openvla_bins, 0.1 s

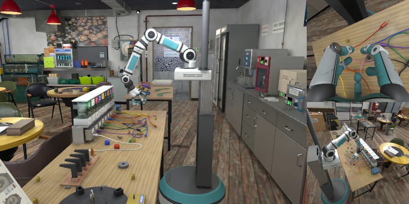R -94 12 2006, 54 79 28, -82 57 -5, 39, tips 0 -29 146, 23 -8 147, 16 22 108, -16 22 108, -23 -7 147. Base. Camera 1418, -1 -98 -21

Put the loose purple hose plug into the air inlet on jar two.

128 131 119 127 114 125 63 128 128 128 128 128 128 128 128 128 128 128 128 128 128 128 128 128 128
